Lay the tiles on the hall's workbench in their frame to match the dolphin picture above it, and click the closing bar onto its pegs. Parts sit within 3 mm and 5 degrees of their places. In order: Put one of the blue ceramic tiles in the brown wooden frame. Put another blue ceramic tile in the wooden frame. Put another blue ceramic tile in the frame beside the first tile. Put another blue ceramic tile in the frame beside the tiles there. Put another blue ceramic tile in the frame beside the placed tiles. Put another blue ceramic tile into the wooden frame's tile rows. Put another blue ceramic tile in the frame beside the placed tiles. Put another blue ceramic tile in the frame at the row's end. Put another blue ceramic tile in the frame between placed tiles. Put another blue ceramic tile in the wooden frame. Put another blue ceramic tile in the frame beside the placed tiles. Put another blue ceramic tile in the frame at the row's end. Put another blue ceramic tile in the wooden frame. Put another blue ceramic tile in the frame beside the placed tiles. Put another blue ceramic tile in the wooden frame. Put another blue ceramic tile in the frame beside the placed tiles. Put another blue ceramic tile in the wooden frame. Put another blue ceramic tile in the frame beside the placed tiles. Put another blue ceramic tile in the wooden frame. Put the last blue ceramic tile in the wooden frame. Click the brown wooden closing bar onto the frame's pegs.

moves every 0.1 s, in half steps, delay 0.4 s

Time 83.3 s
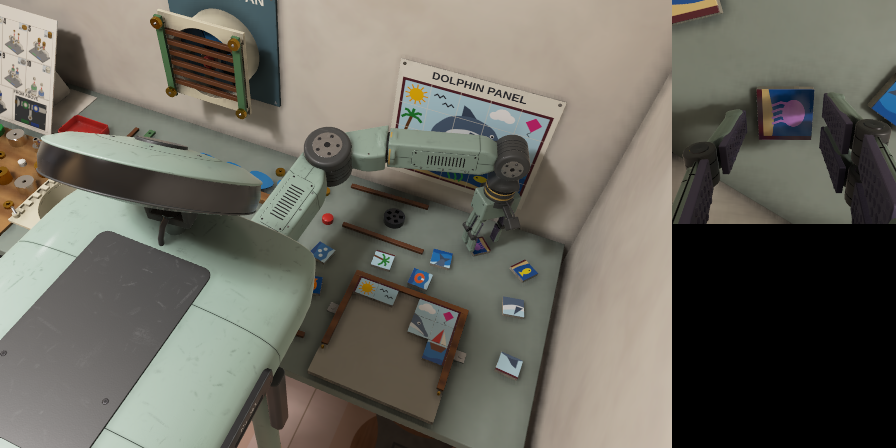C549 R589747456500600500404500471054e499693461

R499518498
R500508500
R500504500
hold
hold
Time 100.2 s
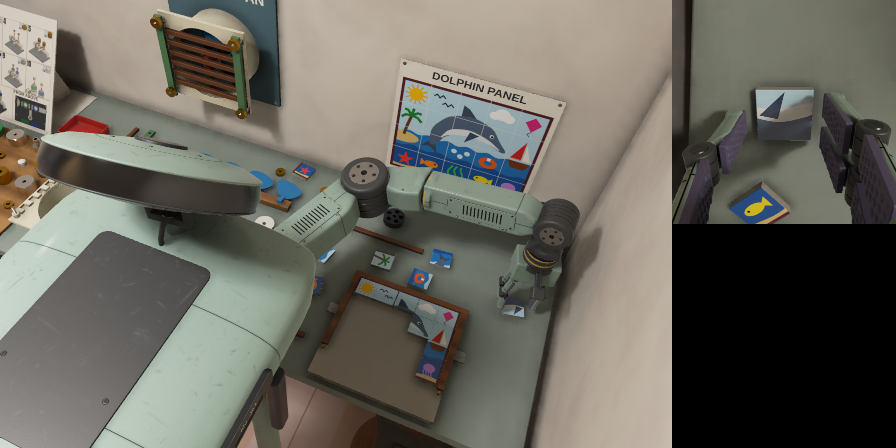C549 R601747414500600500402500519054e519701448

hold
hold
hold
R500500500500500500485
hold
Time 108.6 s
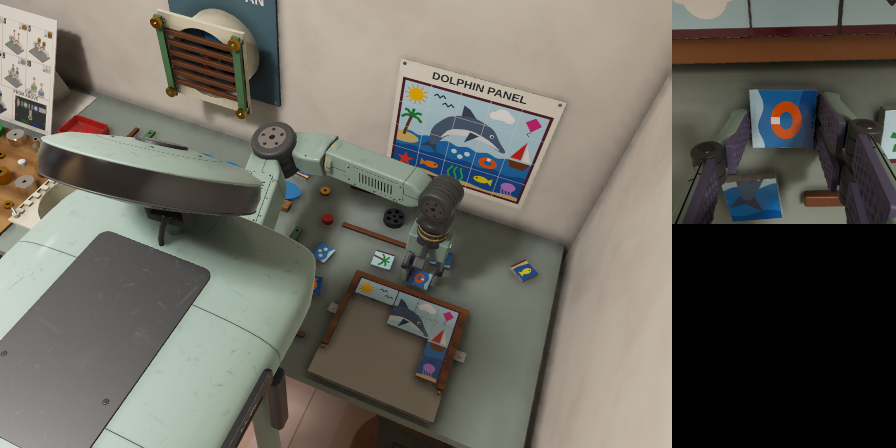C549 R553752432500600500409500541045e472701473

R500478500500500500504
R498456496500498500500
R494440476500478500500
R489438452500452500500
R482460422500426500500
R479484404500408500500
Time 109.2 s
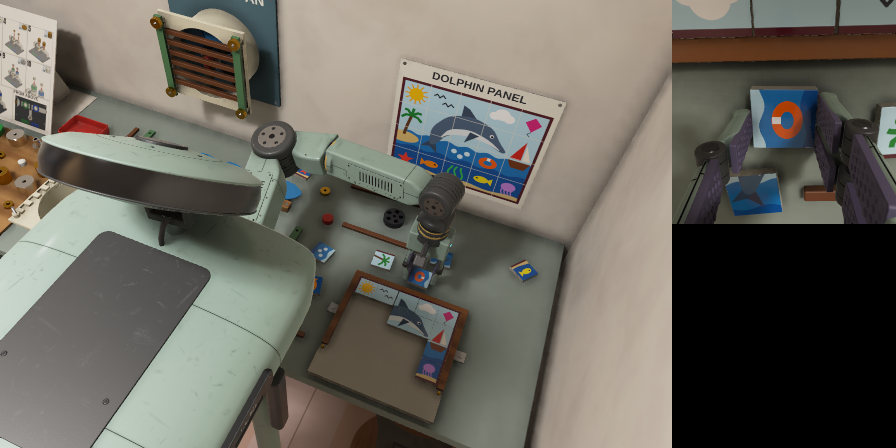C549 R553750432500600500409500541044e472700473

R475498397498400501500
R474500395498396501500
R475502397498398501500e532448468
R477502401498402501500e541466470
R479504411497412499500e550496480
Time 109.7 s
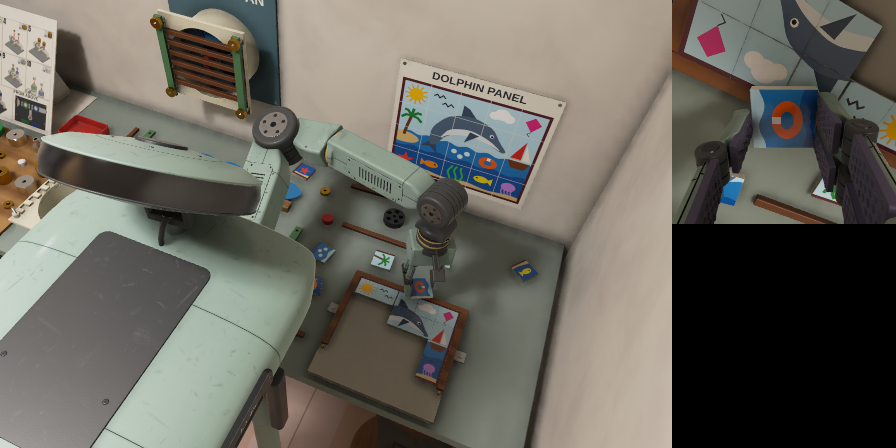C549 R549740415501600501401501485044e475688469

R481510419499422498500e558520487
R487520447500448500500e553544500
R496530476498474501500e539554509
R499526494e520544511
hold
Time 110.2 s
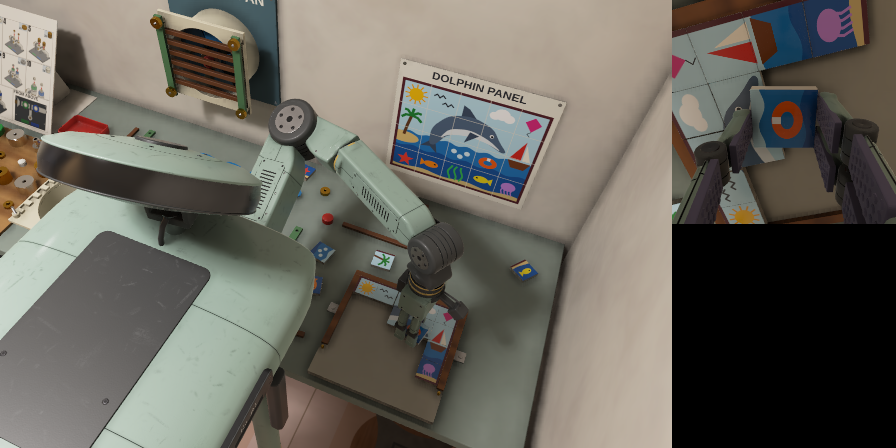C549 R543740390500600501446501416044e484677461

hold
hold
R500512500
R500522500
R502522499
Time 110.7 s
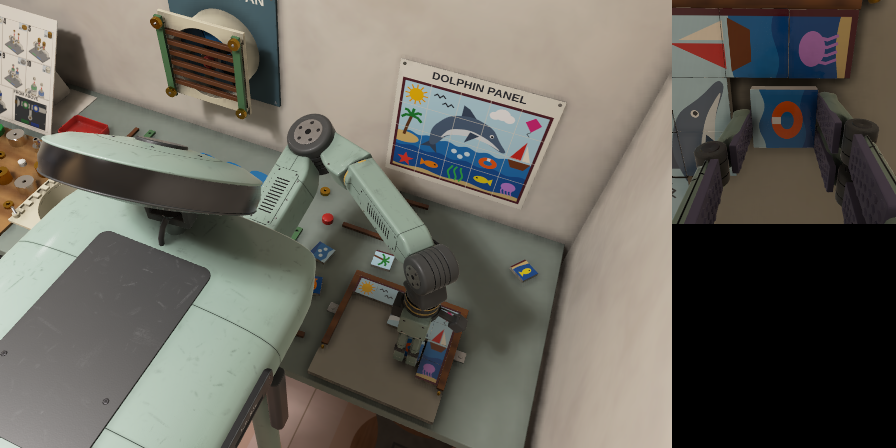C549 R541745385500600500462500408044e493686461

R504514498
R504508498
R504504498
R504500498
hold
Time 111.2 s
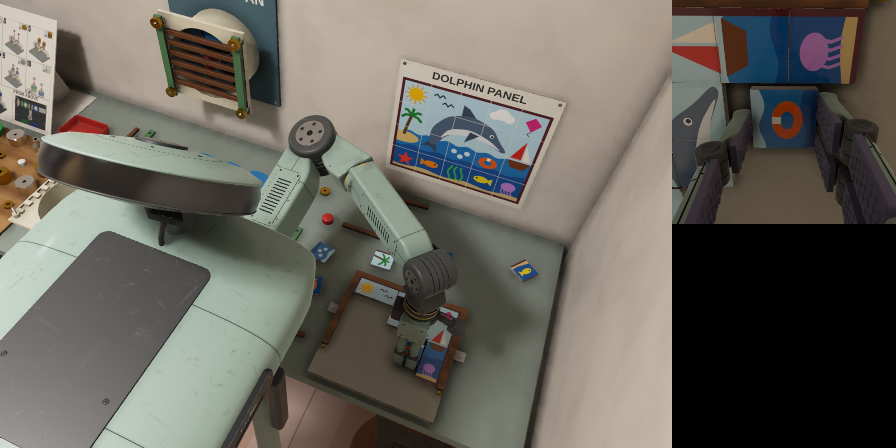C549 R542749385500600500461500408044e493687462

hold
R502500499500500500510
hold
hold
hold
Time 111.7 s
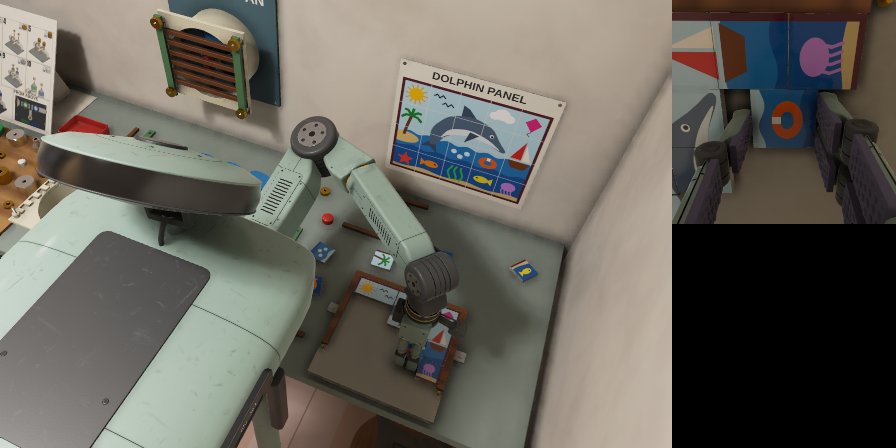C549 R542749385500600500461500408044e494687461

R498498501502500499500
R497494499515500493500e514486487
R499490498525500488500e533488476
R504490505524500489500e528492480
R509494516513500494500
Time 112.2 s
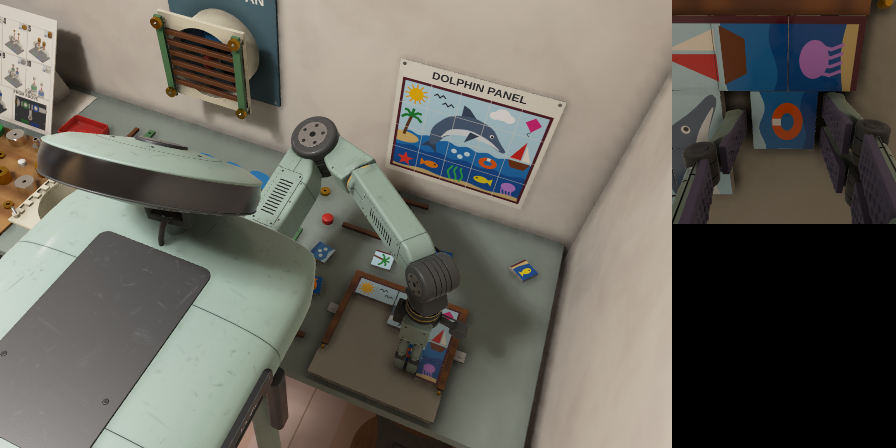C549 R542749385500600500461500408054e495687461

R511498524505500498500
R509500525
R508502518
R505500511
hold
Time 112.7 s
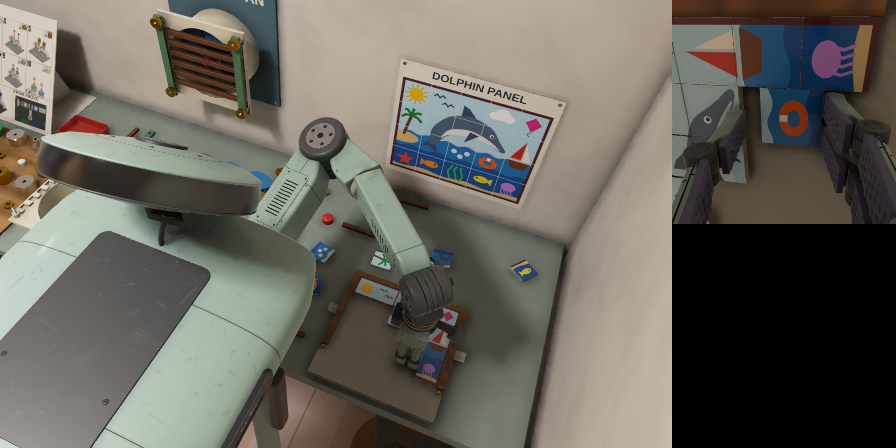C549 R543747386507599515462516409054e499685458

R501500502
hold
hold
R500478496
R503460497501506502500
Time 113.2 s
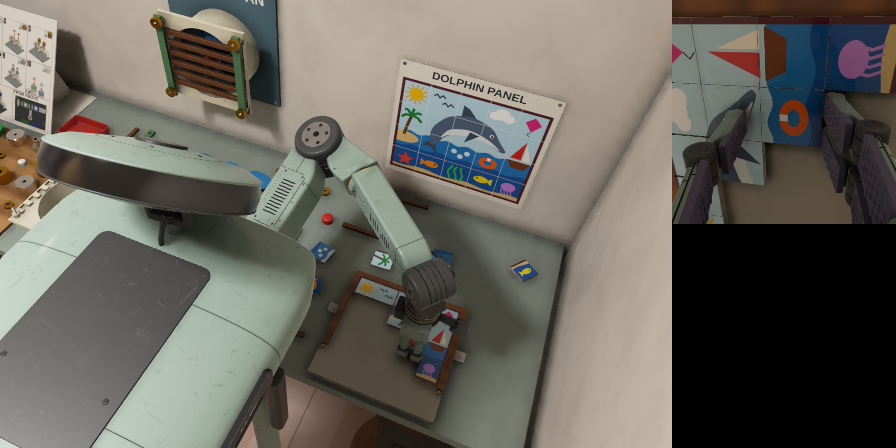C549 R545747390507599515462517409054e497685459

R530458517501532506500
R564472544500560511500
R589486565497580512500
R598496572493590514500
R603500576493596514500
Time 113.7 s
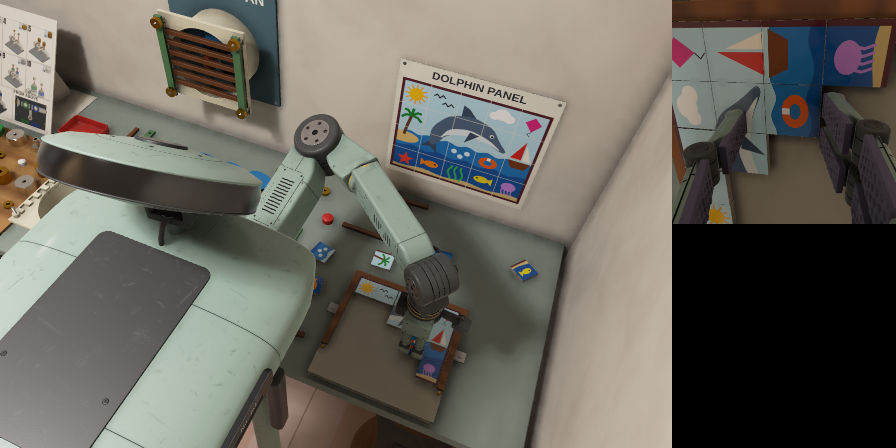C549 R545742389507599515458517411054e496684459

R606502579492600512500
R604502578491598509500
R604502578492598506500
R605502577495598502500e543500469
R608502578498598501500e550492460
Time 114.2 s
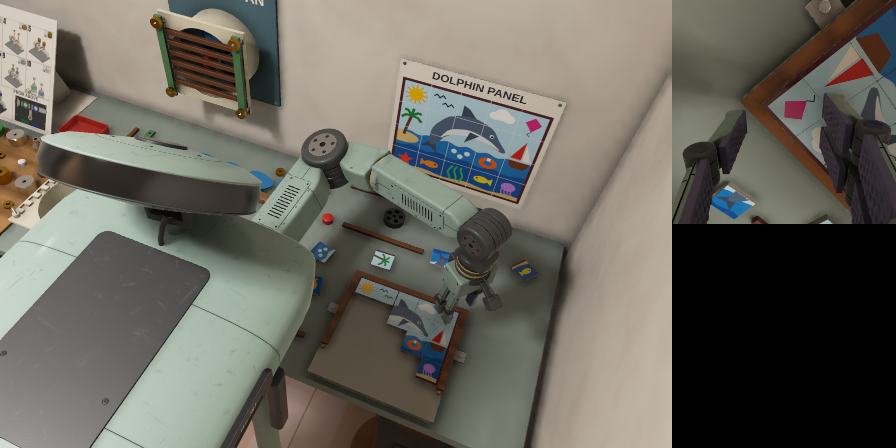C549 R569739407502600506407505464054e500695461

R605498577501598497500e559496451
R601502573501594497500e566502442
R589512565501582497500
R572522553503568497500
R543532531503540497500
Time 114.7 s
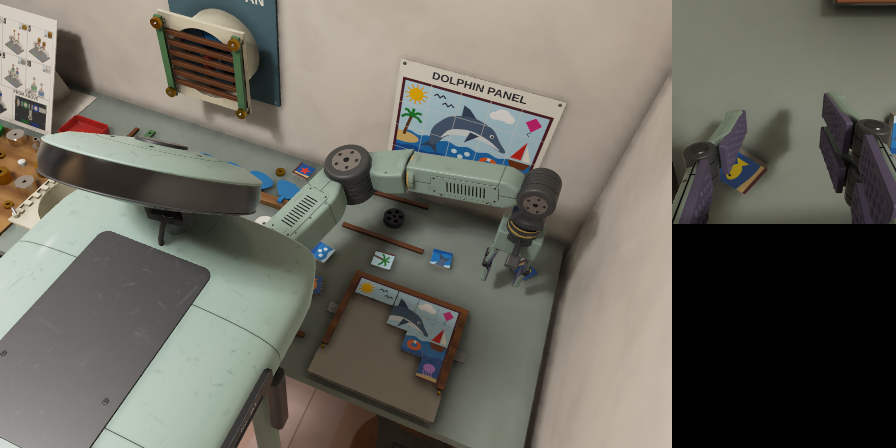C549 R596740427499600499412499547054e511699454

R520536511503516497500
R505524502
R502510499
hold
hold
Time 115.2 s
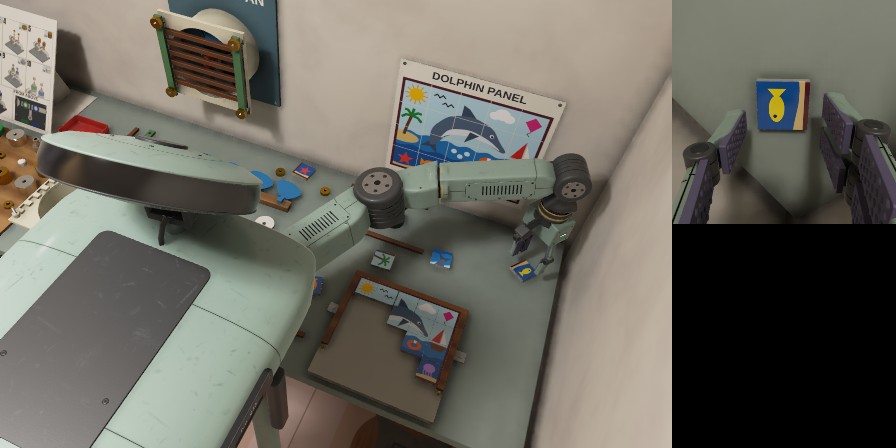C549 R613745440499600499451500587054e525701441

R500516500
R500530500
R500530500
R500518500
hold
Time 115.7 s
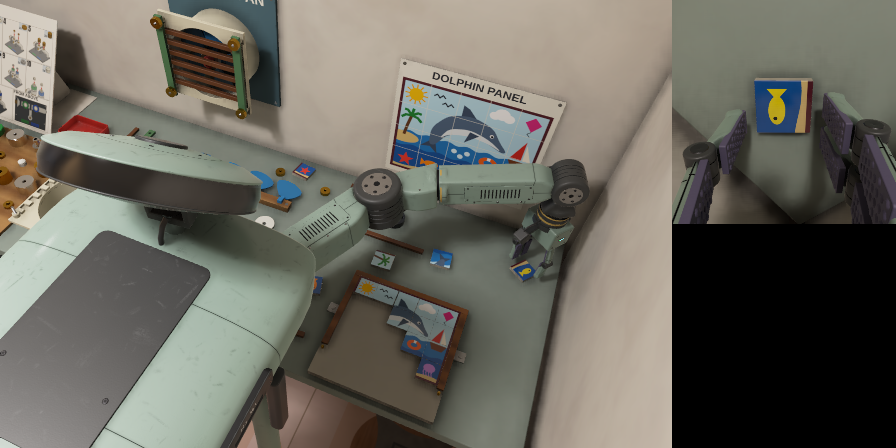C549 R613747440500600500452500588054e525703442

R500504500
hold
hold
R500500500500500500485
hold
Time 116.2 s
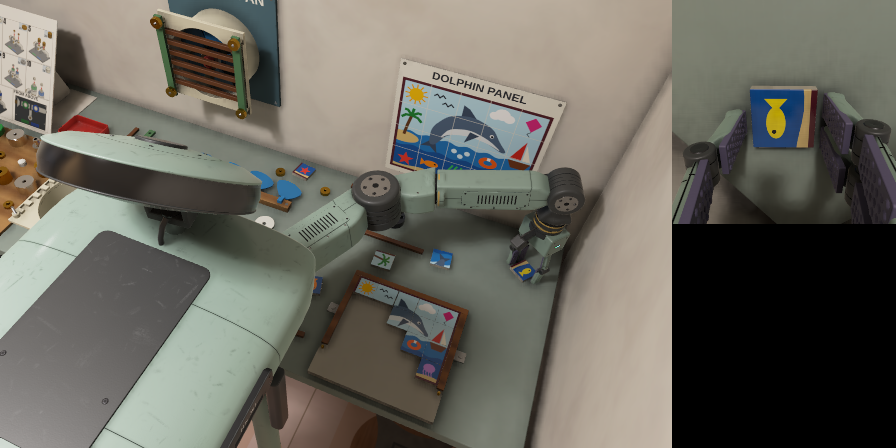C549 R613752440500600500452500587054e524705443

hold
hold
hold
hold
R500496500500500500493
R500476500500500500504
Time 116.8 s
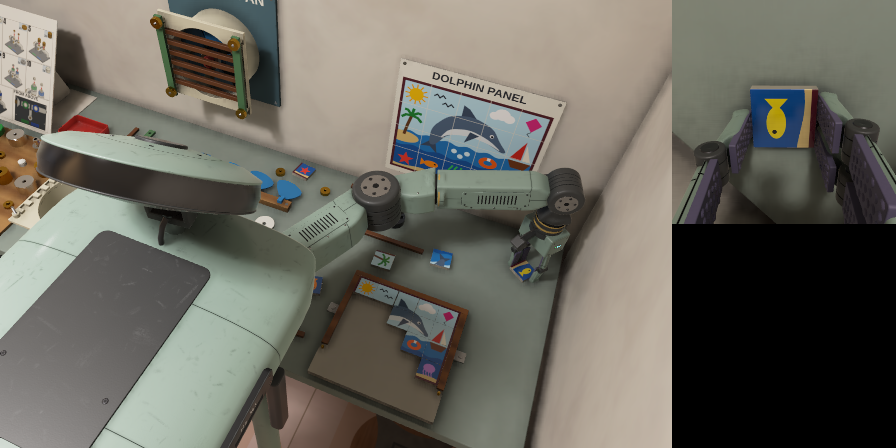C549 R613753440500600500452500587044e524705443

R497454497500498500500
R478438481500482500500
R456440461500462500500
R429460440500440500500
R410482422498424501500e434470554
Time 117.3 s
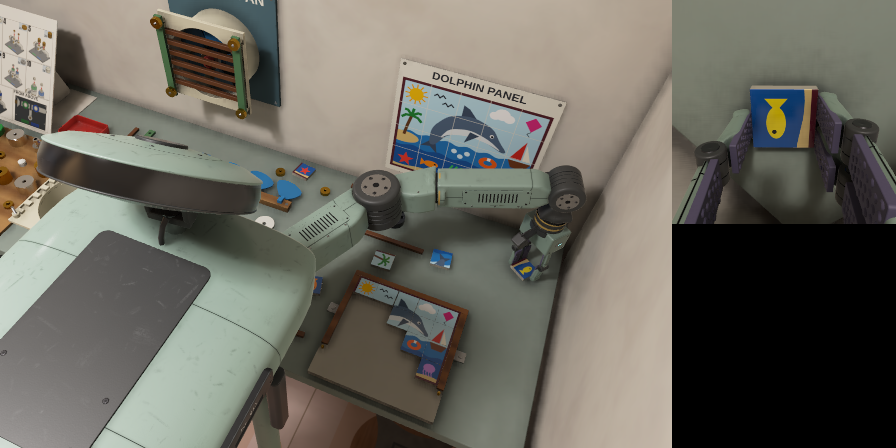C549 R613750440500600500452500587044e524705443

R397498413496414502500e431466551
R394500412496412502500
R396500411496414502500
R396502411497412503500
R397502413497412503500e464480517
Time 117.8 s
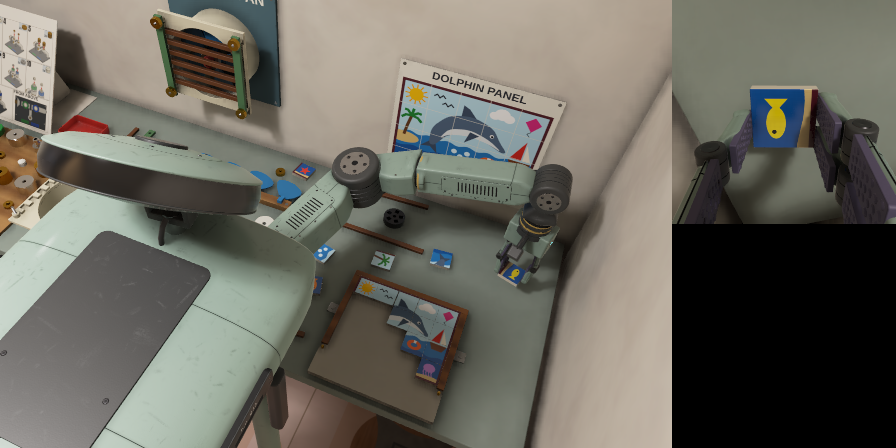C549 R598740426501600501418500557044e514697451

R393500410498410501500e467476510
R397500413498414501500
R396500411499414503500e479466498
R395500409497412503500e497488497
R399500412498414501500e506496495
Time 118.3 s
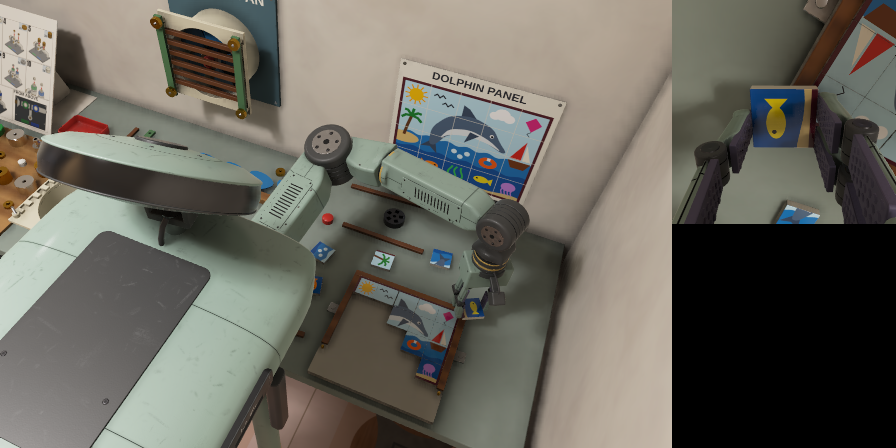C549 R571740404501600500402501483044e501690459

R411506424498424501500e517508494
R425512437499438503500e517500490
R456522461497460503500e512500492
R480530480498482501500e507504497
R495522494
